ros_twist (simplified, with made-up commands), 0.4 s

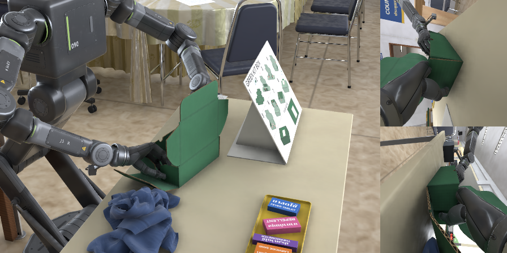R 455 -164 31, 73 23 -64, -12 97 22, 0, tips 13 37 124, 21 52 125, 4 51 126, -12 52 122, -31 50 109. L 485 50 23, 59 -29 -75, 25 95 -17, 10, tips 13 -34 124, 21 -58 124, 4 -60 124, -12 -58 121, -28 -60 109. Base. Camera 1129 -1319 869, -40 79 -46, 89 45 0

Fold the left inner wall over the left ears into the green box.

right_twist: {linear: {x: 0.002, y: 0.000, z: -0.001}, angular: {x: 0.00, y: 0.00, z: 0.00}}
right_gripper: {position: 0.000}
right_thumb: {thumb_x: 0.000, thumb_y: 0.000, thumb_z: 0.000}
right_index: {index_x: 0.000, index_y: 0.000, index_z: 0.000}
right_middle: {middle_x: 0.000, middle_y: 0.000, middle_z: 0.000}
right_ring: {ring_x: 0.001, ring_y: 0.001, ring_z: 0.003}
right_little: {little_x: 0.000, little_y: 0.000, little_z: 0.000}
left_twist: {linear: {x: 0.001, y: -0.001, z: 0.035}, angular: {x: 0.04, y: 0.07, z: 0.02}}
left_gripper: {position: 0.000}
left_thumb: {thumb_x: 0.000, thumb_y: 0.000, thumb_z: 0.000}
left_index: {index_x: 0.000, index_y: 0.000, index_z: 0.000}
left_middle: {middle_x: 0.000, middle_y: 0.000, middle_z: 0.000}
left_ring: {ring_x: 0.000, ring_y: 0.000, ring_z: 0.000}
left_little: {little_x: 0.000, little_y: 0.000, little_z: 0.000}
cmd_vel: {linear: {x: 0.000, y: 0.000}, angular: {z: 0.000}}
